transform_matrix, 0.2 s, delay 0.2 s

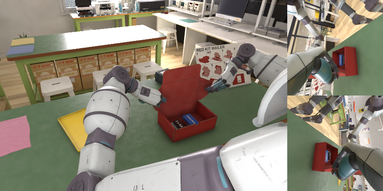R 677 -257 161, 51 48 -72, -67 74 1, 0, tips 20 45 152, 26 61 152, 5 67 154. L 706 66 160, 43 -54 -73, 77 64 -2, 0, tips 21 -45 152, 29 -61 153, 6 -67 153. Base. Camera 54 486 685, 75 -41 -53, -48 -88 -1
right matrix: -0.538 -0.671 0.511 0.677 -0.473 0.742 0.475 -0.257 -0.698 0.014 -0.716 0.161; gripper: 0.000; thumb: 0.020 0.045 0.152; index: 0.026 0.061 0.152; middle: 0.005 0.067 0.154
left matrix: -0.475 0.768 0.429 0.706 0.551 0.640 -0.536 0.066 -0.686 -0.018 -0.727 0.160; gripper: 0.000; thumb: 0.021 -0.045 0.152; index: 0.029 -0.061 0.153; middle: 0.006 -0.067 0.153
base: 0.000 0.000 0.000

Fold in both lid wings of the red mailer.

right matrix: -0.648 -0.414 0.639 0.659 -0.290 0.910 0.296 -0.241 -0.704 0.007 -0.710 0.161; thumb: 0.024 0.071 0.142; index: 0.029 0.047 0.145; middle: 0.006 0.057 0.148
left matrix: -0.606 0.548 0.576 0.685 0.387 0.836 -0.388 0.050 -0.695 -0.012 -0.719 0.160; thumb: 0.024 -0.072 0.141; index: 0.029 -0.045 0.145; middle: 0.006 -0.061 0.150
